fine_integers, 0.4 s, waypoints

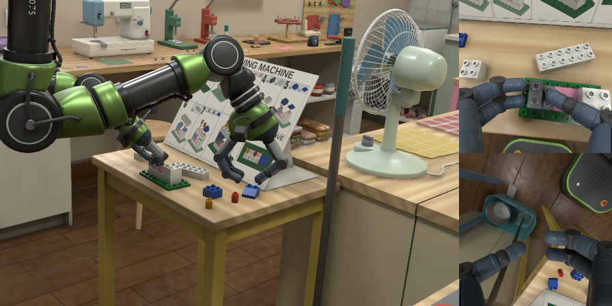R 400 -358 907, -1 1 -100, -59 81 1, 22, tips 0 -20 130, 12 19 130, -12 19 130. L 465 41 821, 66 9 -75, 4 -100 -9, 23, tips 0 21 129, 12 -20 131, -12 -19 130. Base. Camera -342 -1149 1323, 62 72 -32, 77 -64 6
39981,-35806,90727,9670,-29848,-128,2184,0,-1990,12969,1152,1902,13048,-1151,1905,13045,46539,4092,82094,-28509,-36,-10716,2317,0,2081,12901,1151,-1959,13068,-1152,-1933,13038,0,0,0

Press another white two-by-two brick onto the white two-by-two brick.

39981,-35857,90695,9726,-29831,-143,2181,0,-2011,12978,1151,1930,13061,-1152,1932,13058,46539,4092,83094,-28488,34,-10672,2430,0,2142,12896,1152,-1893,13071,-1151,-1923,13031,21,11,-2
